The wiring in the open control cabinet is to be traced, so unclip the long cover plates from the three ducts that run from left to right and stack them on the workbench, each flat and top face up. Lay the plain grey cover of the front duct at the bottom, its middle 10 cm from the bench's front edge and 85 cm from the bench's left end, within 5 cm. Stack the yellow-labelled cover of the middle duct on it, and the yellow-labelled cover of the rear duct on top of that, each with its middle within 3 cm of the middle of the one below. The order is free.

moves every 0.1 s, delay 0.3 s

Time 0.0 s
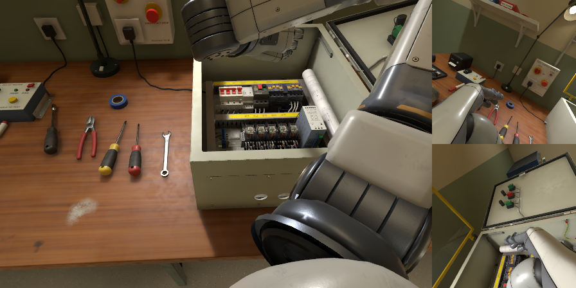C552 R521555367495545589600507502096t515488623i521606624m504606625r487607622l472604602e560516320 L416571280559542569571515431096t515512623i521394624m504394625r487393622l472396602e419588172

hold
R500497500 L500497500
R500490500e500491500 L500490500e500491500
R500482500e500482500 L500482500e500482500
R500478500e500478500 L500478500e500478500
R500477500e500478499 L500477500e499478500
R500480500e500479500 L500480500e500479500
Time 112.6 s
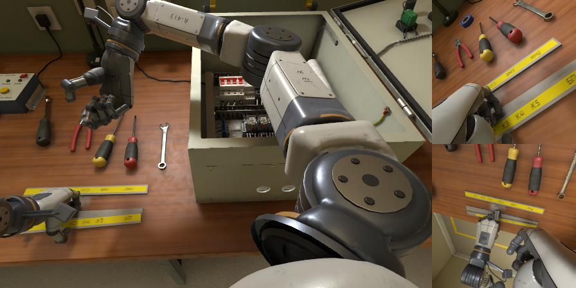C552 R436572323451500413500600500029t516517607i516577608m506544574r490540566l479539560e520553335 L416634296501599483509483402020t516478606i517429607m506456574r490460566l479461560e420596215

L500505498t501496500i500503502
hold
Lt500496500i500504501
Lt500497500i500504501
Li500504501
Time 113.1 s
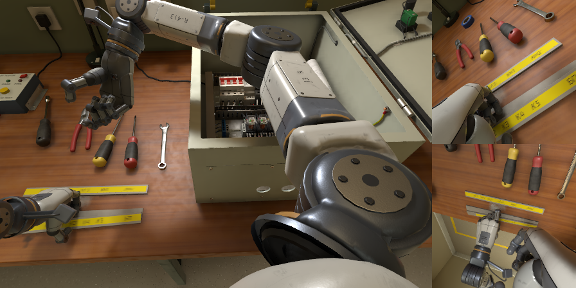C552 R439568326451500413500600500029t516517607i516577608m506544574r490540566l479539560e524550337 L420630300501599484509484402018t517477606i517431606m506456574r490460566l479461560e423592218

Lt500498500i500504501
Lt500497500i500504501
Lt500497500i500503501
Lt500496500i500503501
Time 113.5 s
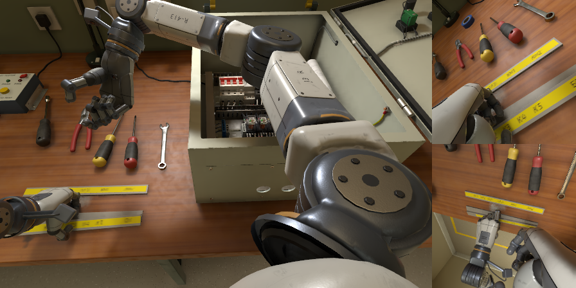C552 R439568326451500413500600500029t516517607i516577608m506544574r490540566l479539560e524550337 L419630300501599484509484402011t517472606i518436607m506456574r490460566l479461560e423592218

Li500503501
Lt500497500i500503501
Lt500497500i500503501
Lt500502500i500504501
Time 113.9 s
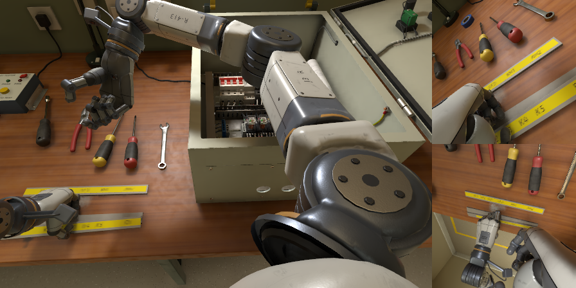C552 R439568326451500413500600500029t516517607i516577608m506544574r490540566l479539560e524550337 L420630300501599484509484402005t517469606i518440606m506456574r490460566l479461560e423592218

Li500504501
Li501504501
Lt501500500i500499500
Lt501496499i500501499m500500499r500500499l500499499
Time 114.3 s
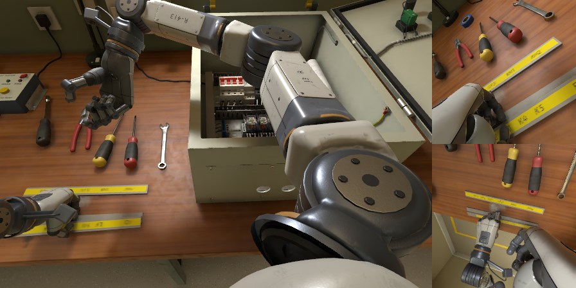C552 R439568326451500413500600500029t516517607i516577608m506544574r490540566l479539560e524550337 L420630300501599484509484402001t517466606i519444607m506456574r490460566l479461560e423592218

Lt501495499m500500497r500500497l500500498
Ll500500497
Lt500497499i500503499m500500497r500500497
Lm500500497r500499498l500499498
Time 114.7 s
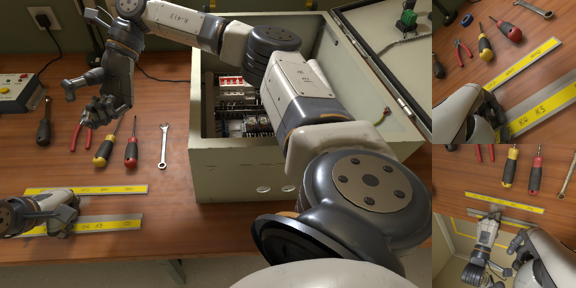C552 R439568326451500413500600500029t516517607i516577608m506544574r490540566l479539560e524550337 L420631299501599483509483402001t517467605i519447606m506456574r490460566l479461560e423592218

hold
hold
L500504498502500500500
L500503498505500500500t500501501i499497500m500500502r500500501l500500501
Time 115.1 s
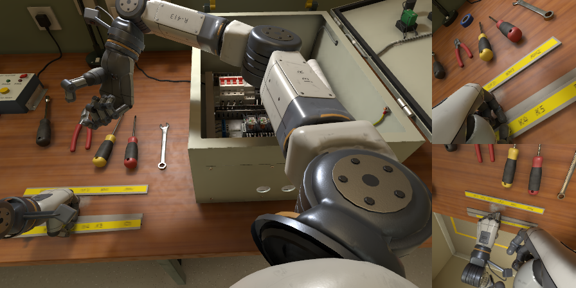C552 R439568326451500413500600500029t516517607i516577608m506544574r490540566l479539560e524550337 L420631299501599483509483402000t518464604i519447607m507456570r490460562l479461557e423592218

L500503498506500500500t500504502i499493501m500500505r500500502l500500502
L500503498506500500500t500505502i499491501m500500505
L501503498506500500500t500508503i499490501m500500502r500500502l500500502
L500503498505500500500t500509503i499490501m500500501r500500502
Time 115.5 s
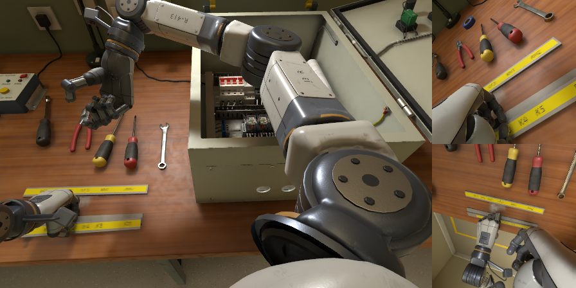C552 R439568326451500413500600500029t516517607i516577608m506544574r490540566l479539560e524550337 L420631299501599487509487401000t517464604i519447607m507456569r490459562l478460556e423593216

L500503497t500510504i498490501r500500502
L500503497501501500500t499511503i498490500l501501501
Lt500509501i499492500
L500503498t500509500i499491500
